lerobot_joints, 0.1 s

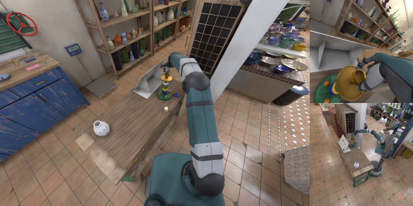R joints -12 50 58 35 0, 789 168 291, 0 0 -100, 98 20 0, 16, tips -1 25 125, 31 67 126, 6 44 70. Torso joints 681. Base. Head 7 52. Camera 15 182 847, 61 7 -79, 12 -99 0
{"j1.pos": -11.9, "j2.pos": 50.3, "j3.pos": 57.6, "j4.pos": 34.9, "j5.pos": 0.1, "grip.pos": 16, "thumb_x.pos": -0.8, "thumb_y.pos": 24.9, "thumb_z.pos": 124.7, "index_x.pos": 30.7, "index_y.pos": 66.9, "index_z.pos": 125.7, "middle_x.pos": 6.2, "middle_y.pos": 44.5, "middle_z.pos": 69.8, "t1.pos": 681.4, "forward.pos": 0.0, "left.pos": 0.0, "turn_left.pos": 0.0, "pan.pos": 6.8, "tilt.pos": 51.7}

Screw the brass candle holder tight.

{"j1.pos": -11.8, "j2.pos": 50.3, "j3.pos": 57.6, "j4.pos": 35.0, "j5.pos": 0.1, "grip.pos": 5, "thumb_x.pos": 13.2, "thumb_y.pos": 32.9, "thumb_z.pos": 122.7, "index_x.pos": 20.7, "index_y.pos": 58.9, "index_z.pos": 122.7, "middle_x.pos": 6.2, "middle_y.pos": 44.5, "middle_z.pos": 69.1, "t1.pos": 681.4, "forward.pos": 0.0, "left.pos": 0.0, "turn_left.pos": 0.0, "pan.pos": 6.8, "tilt.pos": 51.7}
